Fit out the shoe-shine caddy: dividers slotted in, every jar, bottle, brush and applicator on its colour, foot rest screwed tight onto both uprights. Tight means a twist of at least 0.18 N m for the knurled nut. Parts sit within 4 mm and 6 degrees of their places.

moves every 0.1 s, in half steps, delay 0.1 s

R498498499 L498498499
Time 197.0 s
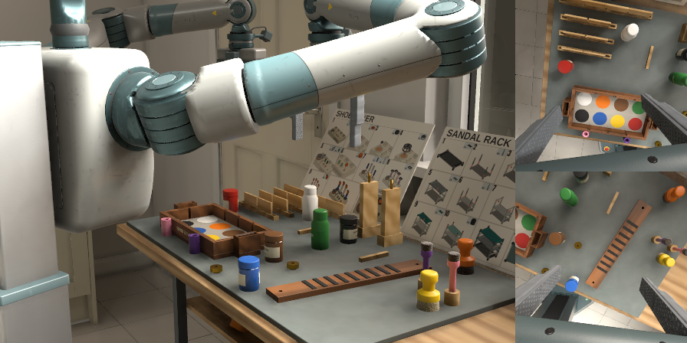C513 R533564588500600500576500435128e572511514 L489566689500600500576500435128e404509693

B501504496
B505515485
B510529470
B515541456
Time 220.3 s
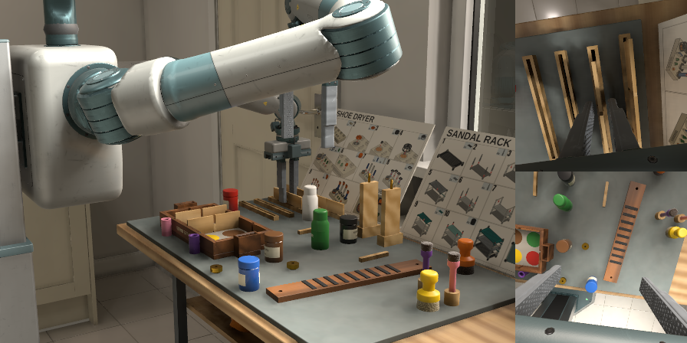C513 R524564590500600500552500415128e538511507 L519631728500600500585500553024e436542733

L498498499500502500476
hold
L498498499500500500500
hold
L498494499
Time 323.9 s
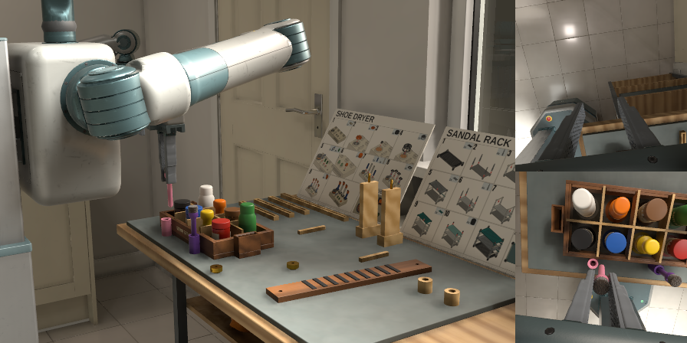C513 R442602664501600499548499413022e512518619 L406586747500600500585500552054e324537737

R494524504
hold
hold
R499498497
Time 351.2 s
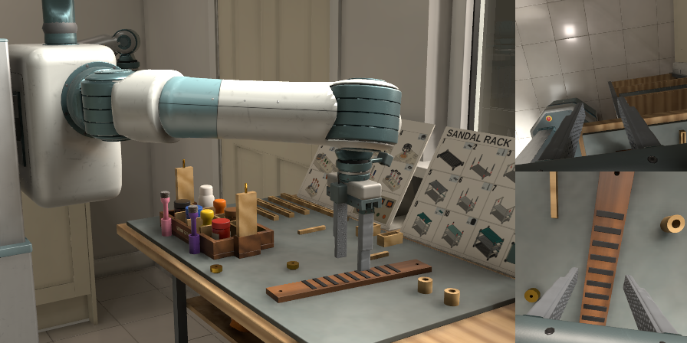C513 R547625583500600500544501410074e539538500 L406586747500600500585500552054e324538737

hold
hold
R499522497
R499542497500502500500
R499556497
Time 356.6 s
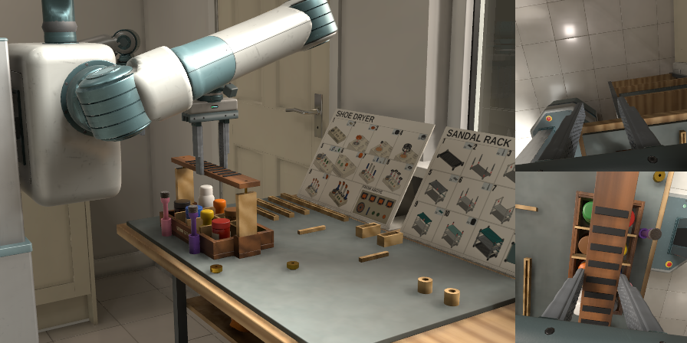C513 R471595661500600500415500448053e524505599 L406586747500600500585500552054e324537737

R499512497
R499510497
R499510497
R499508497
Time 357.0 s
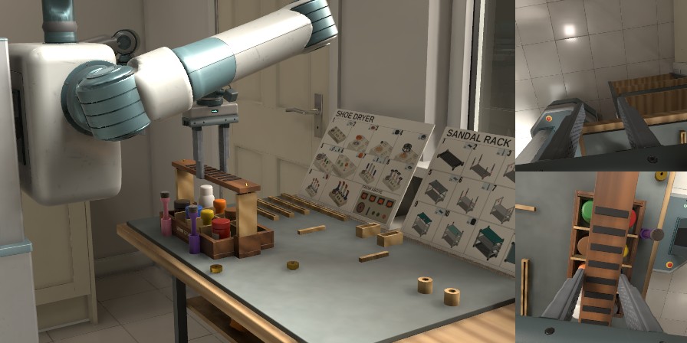C513 R471597661500600500415500448053e525507600 L406586747500600500585500552054e324537737

hold
hold
L499478497
L499460497
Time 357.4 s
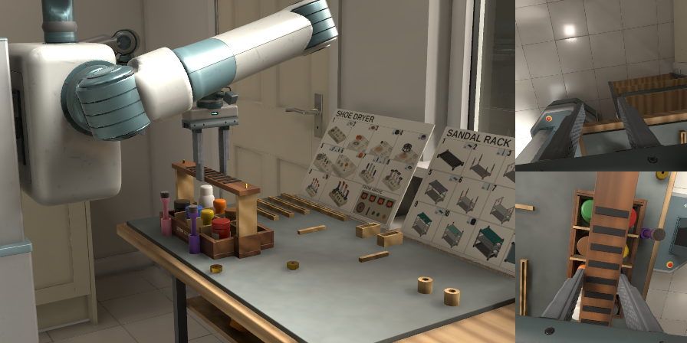C513 R471599661500600500415500448053e525507600 L406586747500600500585500552054e324537737

L501448498
L501452498
L501468496
L499482496
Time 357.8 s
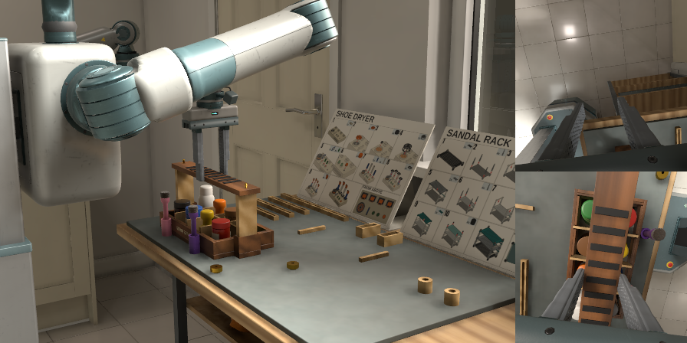C513 R471599661500600500415500448053e525507600 L406579747500600500585500552054e325536737

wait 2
L499498497
hold
L501498498500498500500
L503496497500494500500
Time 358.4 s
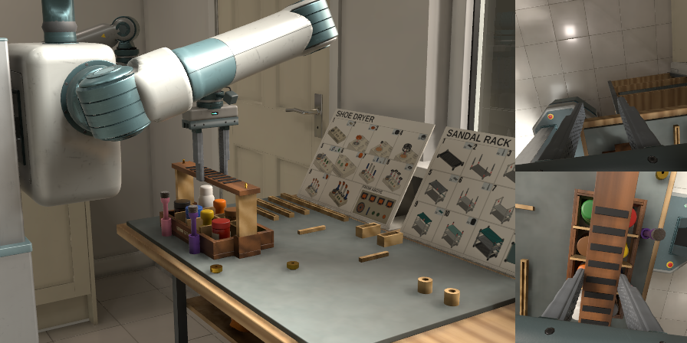C513 R471599661500600500415500448053e525507600 L406577747500600500585500552054e326536738

L509496497502488501500
L516494497502482501500
L524492497502474501500
L530492497502468501500
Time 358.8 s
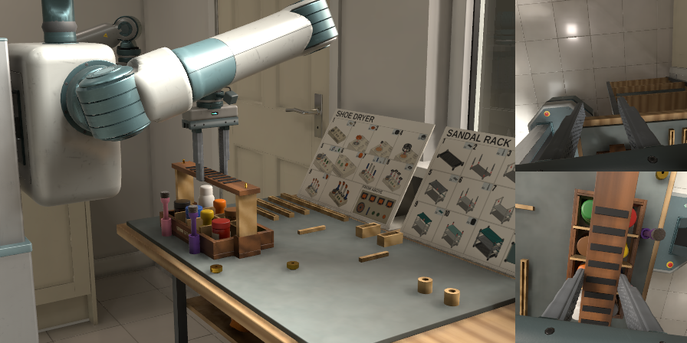C513 R471599661500600500415500448053e525507600 L408576747500600500581500559054e327535738

L537492496502462501500
L542492493503456499500
L549490493503452499500
L552492490503448499500
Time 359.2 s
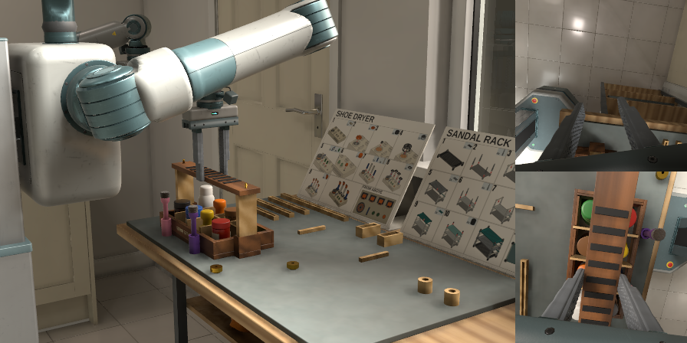C513 R471599661500600500415500448053e525507600 L414575746499600501564500576054e333533741

L557492487503446499500
L560496484503444499500
L561496482501444498500
L561498480501442498500
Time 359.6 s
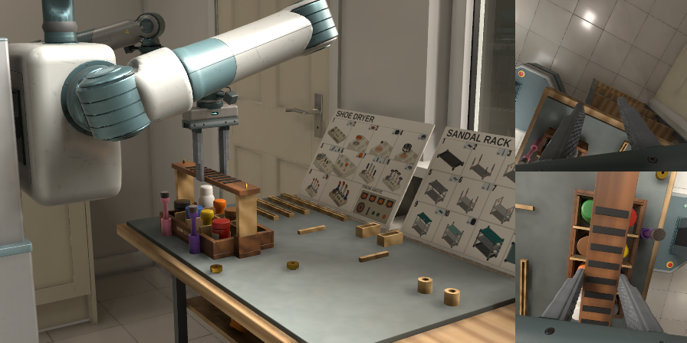C513 R471599661500600500415500448053e525507600 L425575745499600502536498593054e342529745

L562498479501442498500
L559502475501444498500
L557502475499448497500e559500513
L553504473499452497500
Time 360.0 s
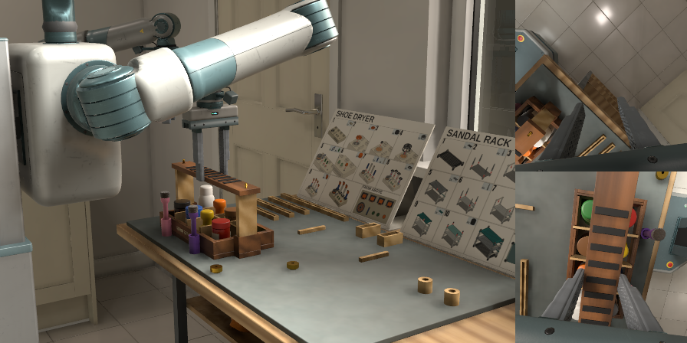C513 R471599661500600500415500448053e525507600 L435575741499600502502498600054e353527747

L549504474499456497500
L544504477499460497500
L537502479499466497500
L530502480499472497500e532506504
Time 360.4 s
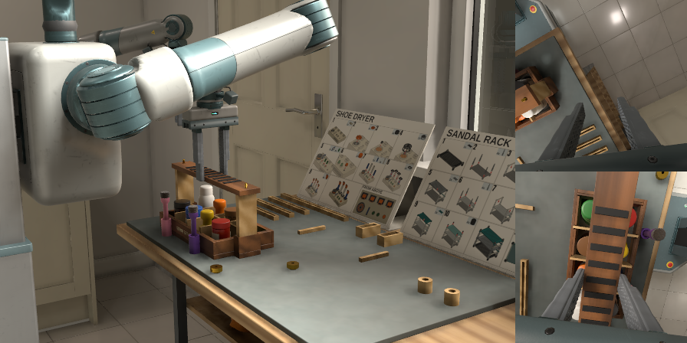C513 R471599661500600500415500448053e525507600 L444576737499600501475499597054e361527749

L522502484498480499500
L515500488500486500500
hold
hold
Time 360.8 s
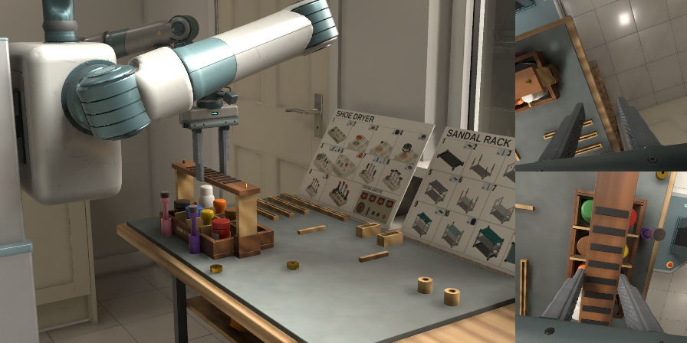C513 R471599661500600500415500448053e525507600 L448577735500600500464500593054e366527750

hold
L499498497
hold
R501500498500500500512 L499498497500500500492
hold
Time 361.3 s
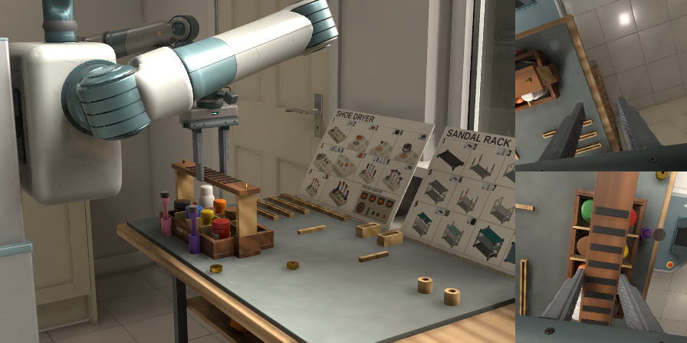C513 R471599661500600500415500448053e525507600 L448577735500600500463500593054e367527750

hold
hold
R499492496 L501496492
R499476496 L506490468
R503458491 L512486439
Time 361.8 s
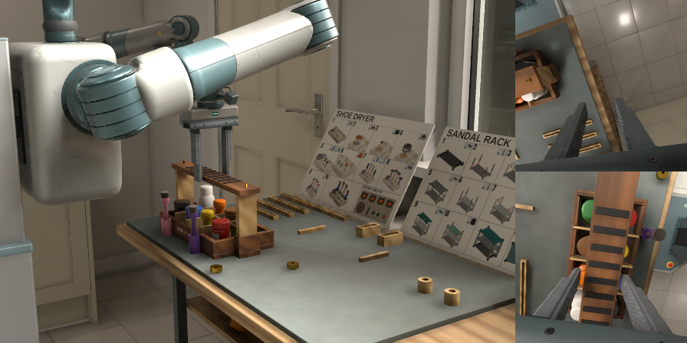C513 R471599661500600500415500448065e525507600 L448577735500600500463500593046e367527750

R518452466 L521488399
R536456436 L527496370
R558466401e546476399 L530504352
R571470380e553480374 L531510344
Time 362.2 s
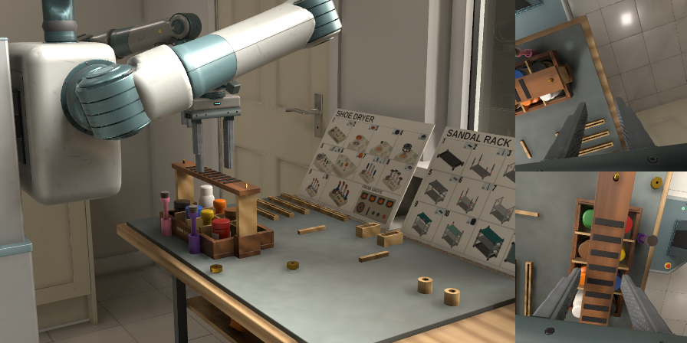C513 R473592657500600500415501448065e527503594 L451575721500600501463499593046e374525750

R577474370e554486358 L530514346498500499500e609480488
R578478366e549496348 L530518346e620478481
R578482366e543504339 L528522347
R579484364e532510334 L528526347
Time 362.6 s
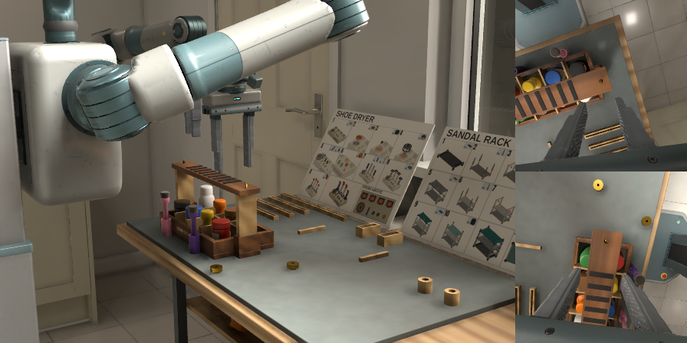C513 R487587636500600501415501448065e536500569 L457578694500600501463499593046e393522748

R579484364e521512330 L530528348
R579486364e510518326 L530530348
R579488364e499530325 L529534349
R579490364e487534325 L529538351
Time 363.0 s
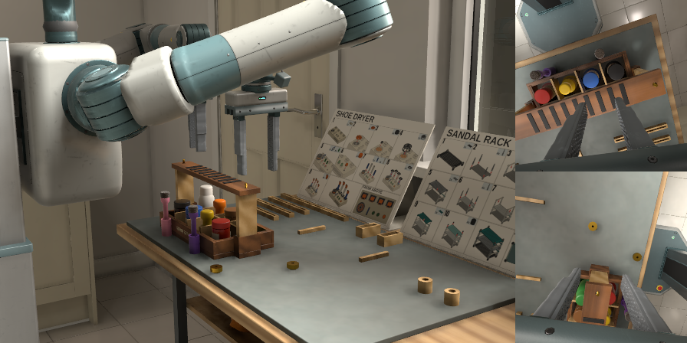C513 R501584612500600501415501448065e541501539 L462583668500600501463499593046e419518740

R579490364e473540327 L528542353
R578492366e461544331 L528546353
R578494366e451550343 L527550357
R578498368e444554353 L528554360
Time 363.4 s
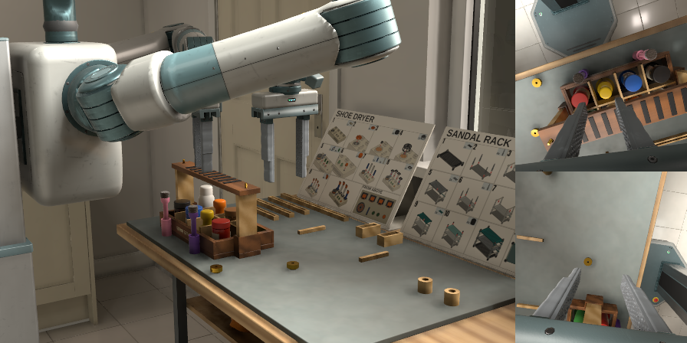C513 R515583589500600501415500448065e537508506 L468590642500600501463499593046e446519723

R576500374e441558368 L526562365
R571506382e441556387 L525572369
R558512403496500499500e452548416 L522584377
R542516430e465534442 L520592391
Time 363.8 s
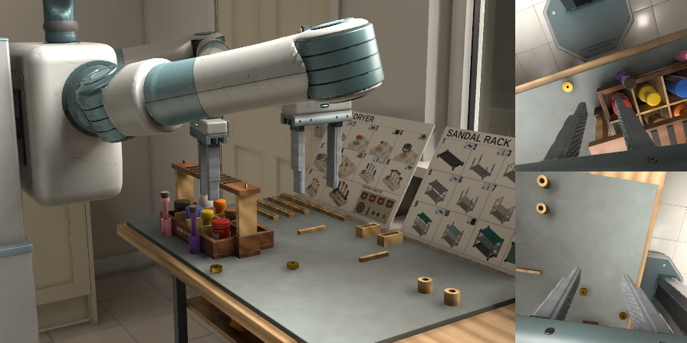C513 R529583566500600501415500448065e526518481 L473601618499600501463499593046e467525701

R523512461 L514596414
L510592440
L504574468
L502554488
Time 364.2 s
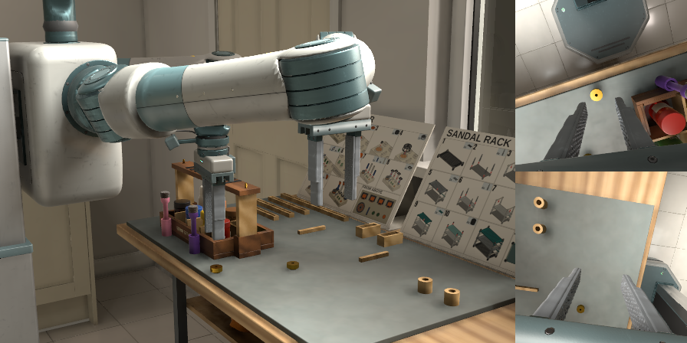C513 R535586556500600500415500448065e521523473 L476618600499600501463499593046e476538684

L501528496
hold
hold
L497498501
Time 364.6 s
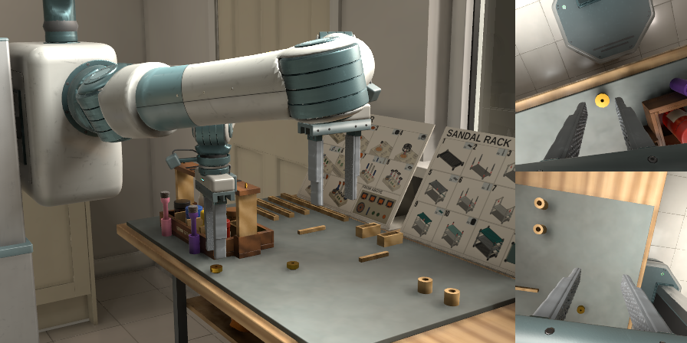C513 R535586557500600500415500448065e521523473 L477625599500600500463500593046e477543682

hold
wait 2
R497496503 L497498503
R496496505 L494498504
hold
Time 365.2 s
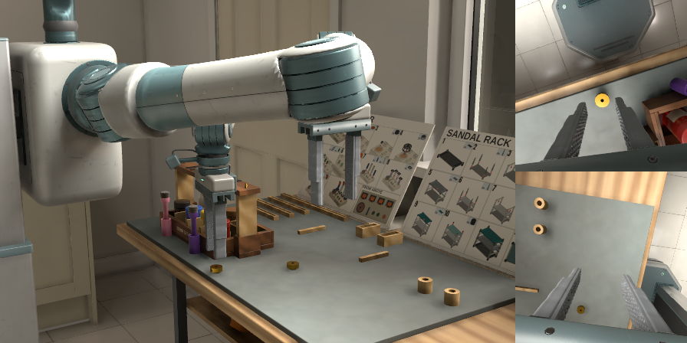C513 R535586557500600500415500448065e522522473 L476625599500600500463500593046e477543682

hold
hold
hold
L497522501
L497544501
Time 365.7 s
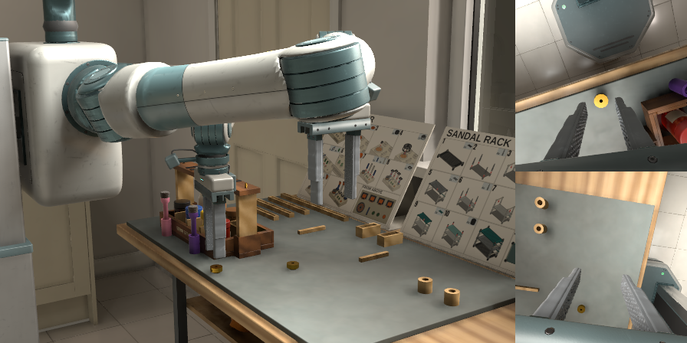C513 R534586557500600500415500448065e522522474 L476625599500600500463500593046e477543683

L497556501
L497550501
L498532499
hold
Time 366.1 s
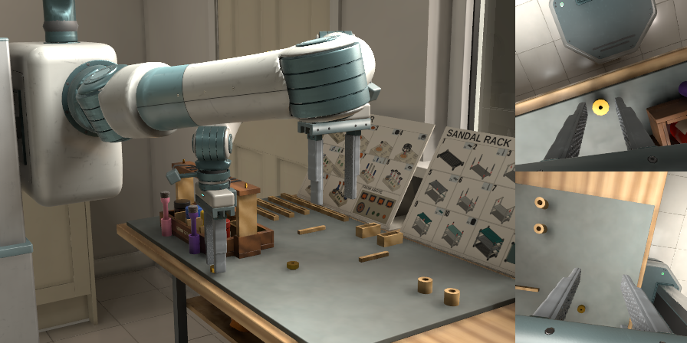C513 R535586557500600500415500448065e522522474 L476634599500600500463500593046e476549682

hold
hold
L497498501498500499472
hold
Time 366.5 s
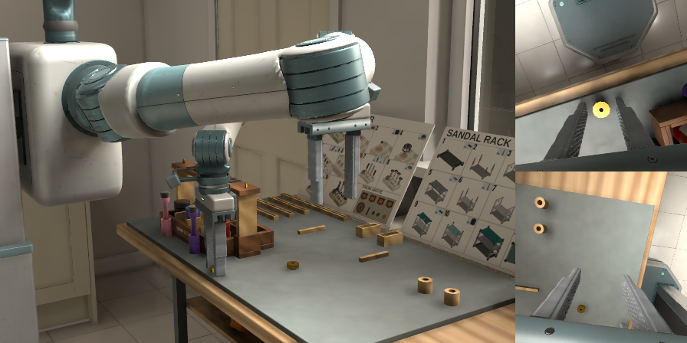C513 R534586557500600500415500448065e522522474 L476635599500600500463500593044e476551682

hold
hold
L497494501
L497472503
L497442509500496500500
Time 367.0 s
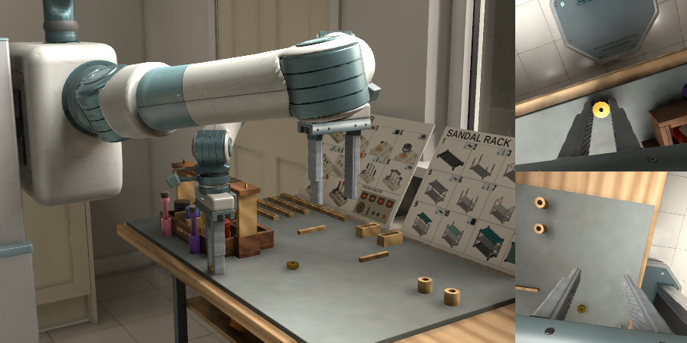C513 R534586557500600500415500448065e522522474 L476635599500600499463501593026e476551683

L492408525500486500500
L485386546500476500500e484418549
L478380573502464501500
L472386590502456501500
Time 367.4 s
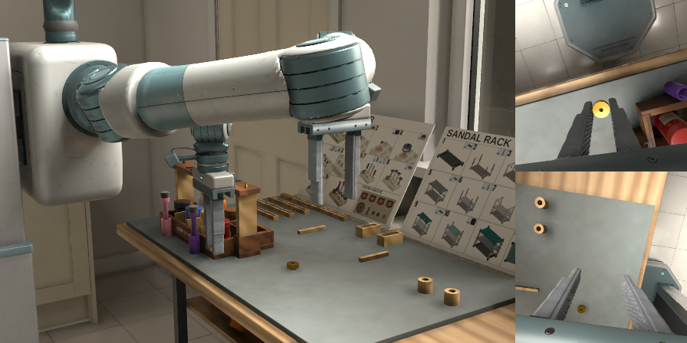C513 R535586557500600500415500448065e522522474 L475622603501600499457501590026e475542687

L467398605502448501500
L466408613499444502500
L464418621499440502500
L463426625501436503500
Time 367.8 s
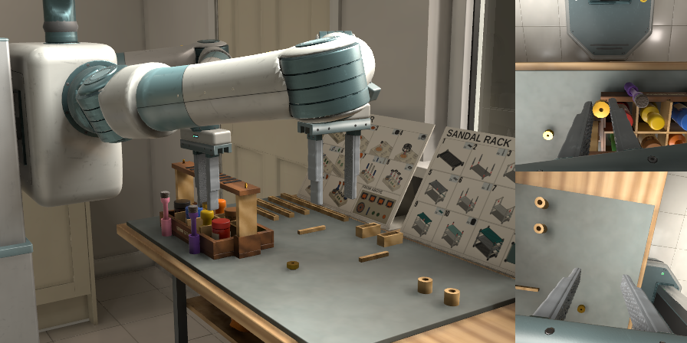C513 R534586557500600500415500448065e522522474 L471603620501600499433501574026e465528705

L461434628502434501500e383448611
L461438630502434501500e368450610
L459442634502432501500
L459446636501432503500
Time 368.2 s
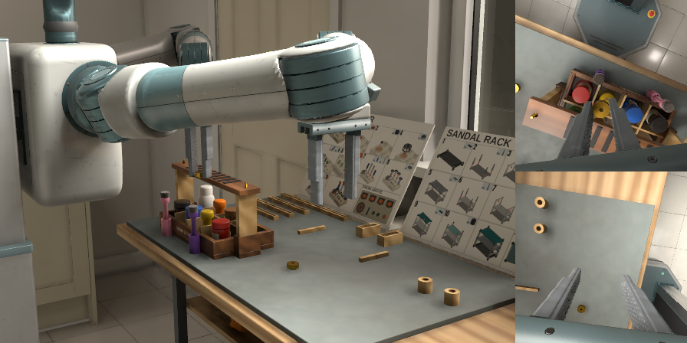C513 R534586557500600500415500448065e522523474 L465591642501600500410501543026e445519725

L458452638499430502500
L460458638500430500500
L460464638502430501500
L460468638502432501500
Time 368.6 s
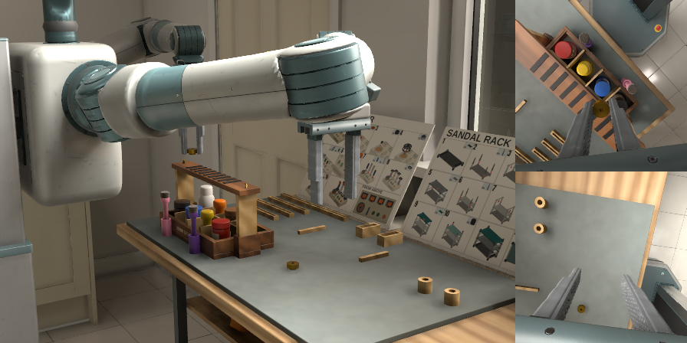C513 R534586557500600500415500448065e522523474 L458582666501600499400501502026e416515741

L461476628502444501500e360510533
L466486613502460501500e380516525
L474498584502478501500e417518515
L483506558e449518508
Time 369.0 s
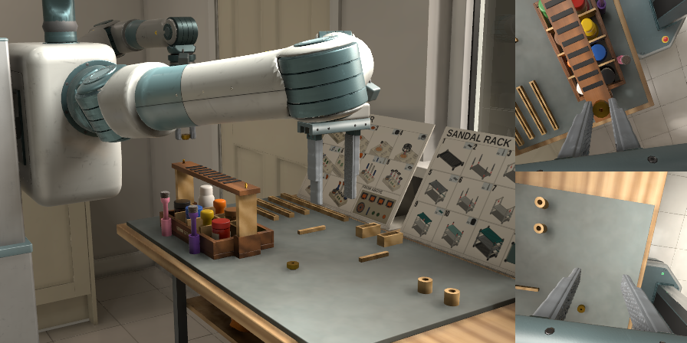C513 R534585557500600500415500448065e522523474 L452578689501600499406501467026e390517748

L490508530e476510503
hold
hold
hold
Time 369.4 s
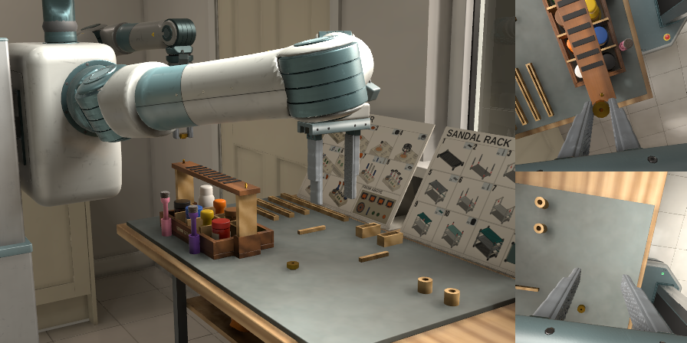C513 R534586557500600500415500448065e522523474 L450579696500600500407500463026e383519749

L498498499
hold
hold
L499498497
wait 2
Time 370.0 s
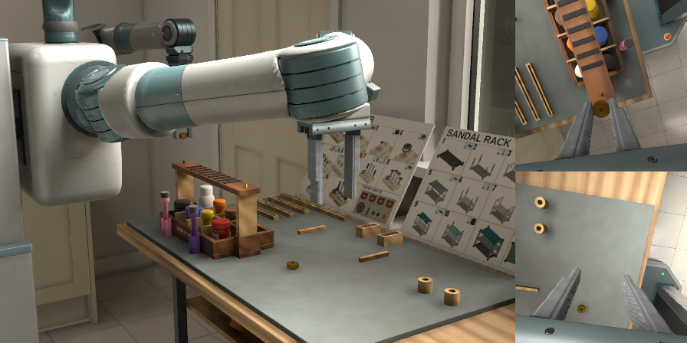C513 R534585557500600500415500448065e522523474 L450579696500600500407500463026e383519749

hold
hold
L498522499
L497544497
L497562497
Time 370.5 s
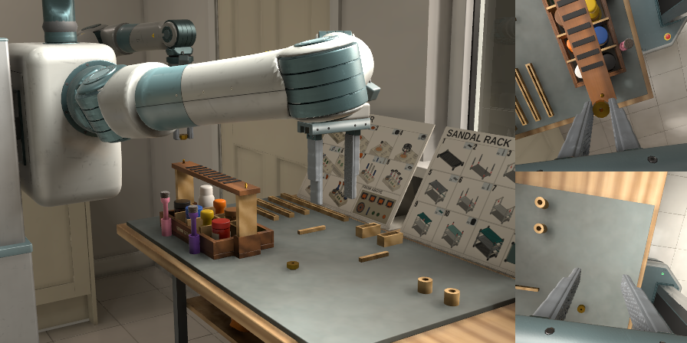C513 R534585557500600500415500448065e522523474 L450581696500600500407500463026e383519749

L497560497
L496546499
L496532499
L498520499
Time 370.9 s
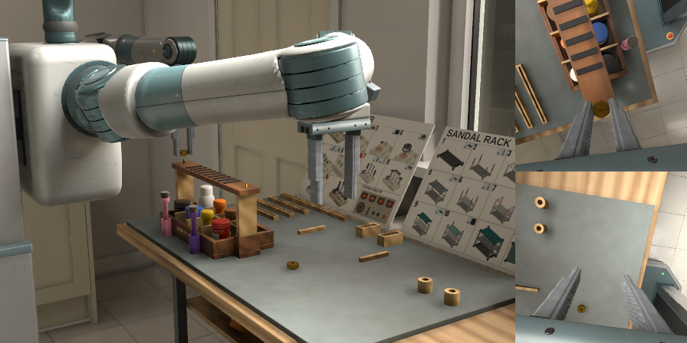C513 R534585557500600500415500448065e522523474 L449591696500600500407500463026e384525750

L498516499
L498510499
hold
L498500499
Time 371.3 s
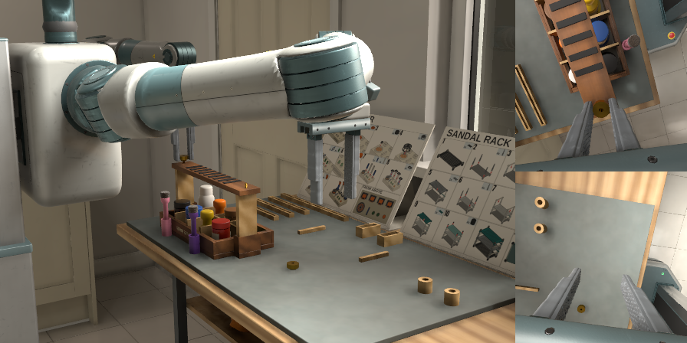C513 R534585557500600500415500448065e522523474 L449594696500600500407500463026e384527750

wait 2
R491500516500484500481
R484504537500464500500
R475522563500440500500
R469542580500424500500e551486574
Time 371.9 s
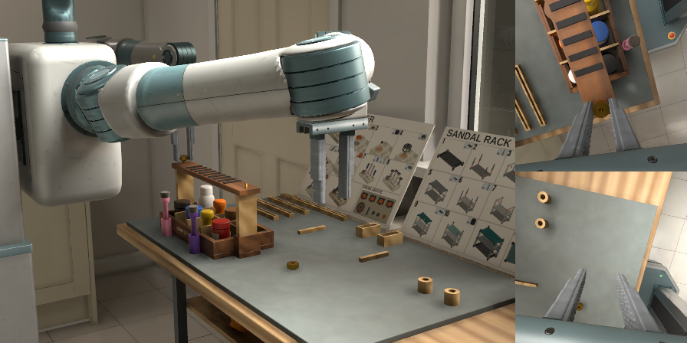C513 R533586560500600500420500441046e523522476 L449594696500600500407501463026e384527750

R463560591502414501500e556492590
R461570592502410501500e558500599
R460576594502410501500e558510606
R462580595502410501500e556522611
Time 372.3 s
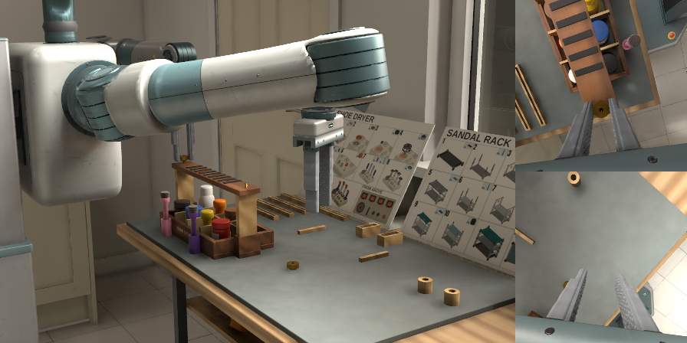C513 R528595575500600499457499410046e533520491 L450594696500600500407500463026e384527750

R462584595502410501500e551532618
R463588593502414501500e545536618
R465588585502426501500 L498498499
R469582574502442501500
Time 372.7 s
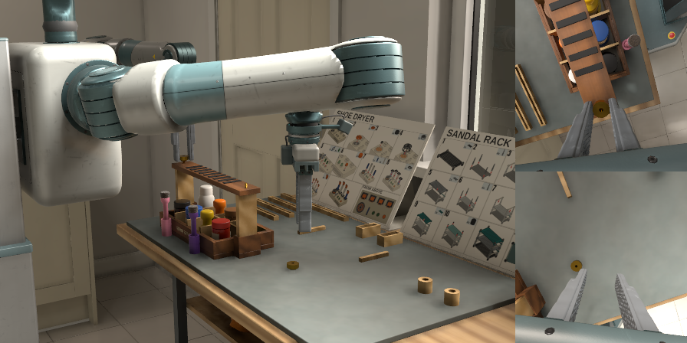C513 R522610591500600499511499401046e542524511 L450594696500600500407500463026e384527750

R476568553503464499500
R484552535
R492530516
hold
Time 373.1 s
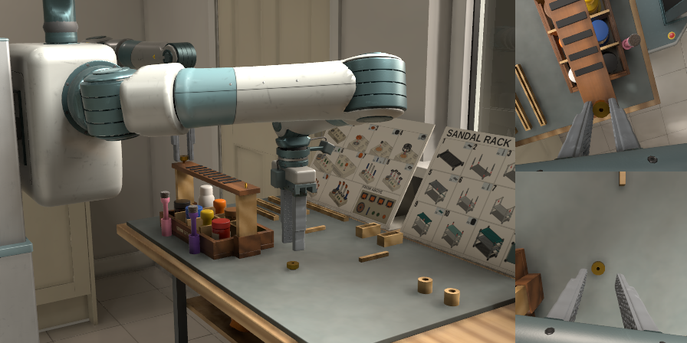C513 R517623602500600500537500407046e546532526 L449594696500600500407500463026e384527750

R498502499
hold
hold
hold
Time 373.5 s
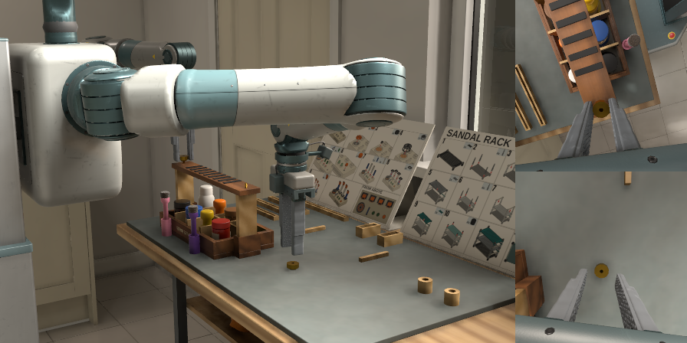C513 R517625603500600500537500407046e546533527 L449594696500600500407500463026e384527750

hold
hold
R501498496
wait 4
R498522499
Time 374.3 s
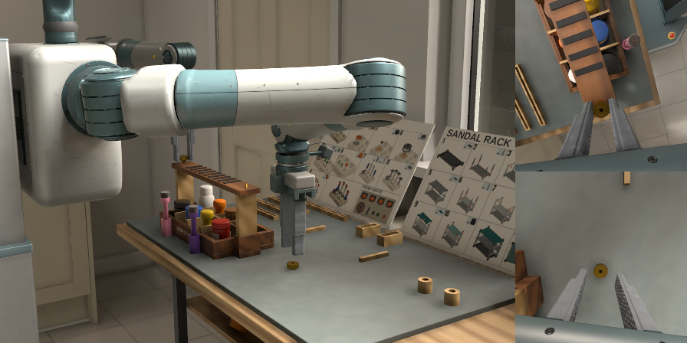C513 R517625603500600500537500407046e546533527 L449594696500600500407500463026e384527750

R500544500
R498558499e503532516
R500550500500500500500
R498532499
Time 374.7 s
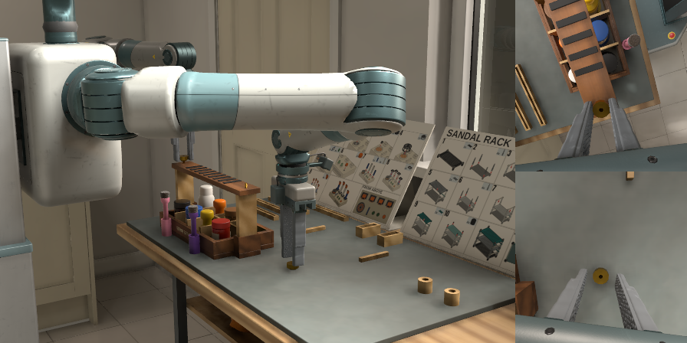C513 R517632603500600500537500407046e546537528 L449594696500600500407500463026e384527750

R499514497
hold
hold
hold
R500498500500500500472
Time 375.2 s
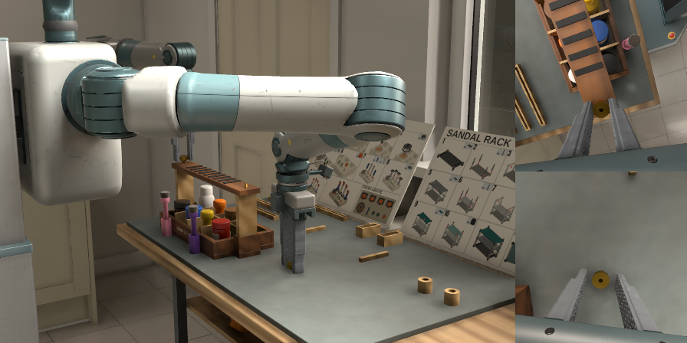C513 R517635603500600500537500407046e546539529 L449594696500600500407500463026e384527750

hold
hold
hold
R499494497
R496474499500498500492
